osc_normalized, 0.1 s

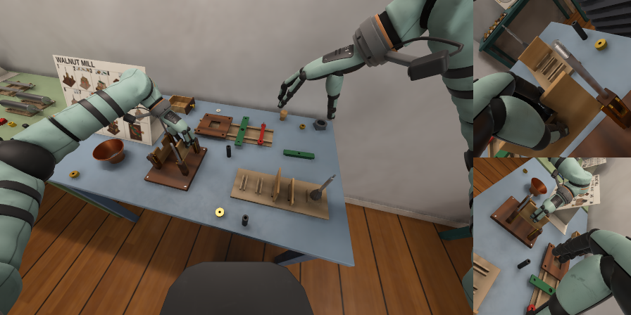R 440 -142 322, 1 -1 -100, 41 91 0, 81, tips 13 -10 103, 18 89 104, 3 90 105. L 523 175 120, -7 -4 -100, 36 93 -6, 1, tips 14 -35 103, 19 -49 105, 3 -48 103. Base. Head 0 43. Camera 164 0 519, 60 0 -80, 0 -100 0

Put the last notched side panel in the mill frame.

[0.000, 0.000, 0.000, 0.000, 0.000, 0.000, -1.00, 0.000, 0.000, 0.000, 0.000, 0.000, 0.000, 0.000, 0.000, 0.000, -0.002, 0.000, -0.010, -0.002, -0.006, -0.001, 1.00, 0.000, 0.000, 0.000, 0.000, 0.000, 0.000, 0.000, 0.000, 0.000, 0.000, 0.000, 0.000, 0.000, 0.000]
